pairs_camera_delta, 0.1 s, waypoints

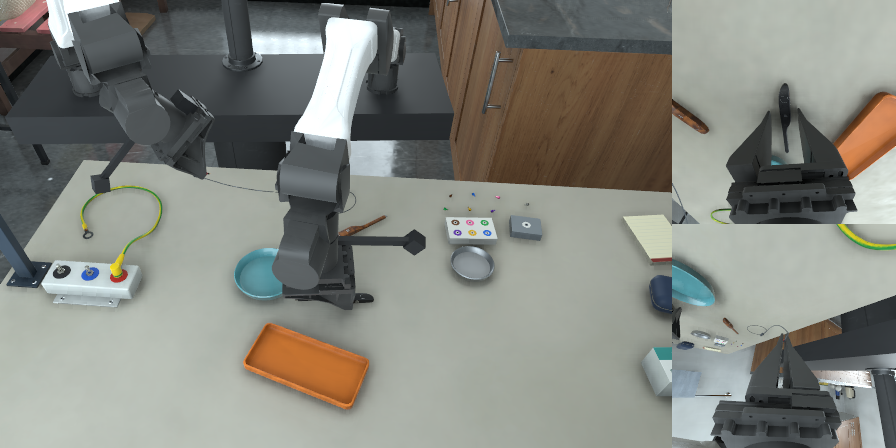R -225 -84 852, 55 35 76, -51 -58 63, 3. L 17 106 786, -1 68 73, 5 73 -68, 36. Camera 649, 0 -70 -72

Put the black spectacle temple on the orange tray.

R: position x=+0 y=+0 z=+0 rotation rx=+0.2 ry=+0.2 rz=+0.5 grip=-3 | L: position x=+0 y=+5 z=-4 rotation rx=-1.8 ry=+0.0 rz=+0.1 grip=-33
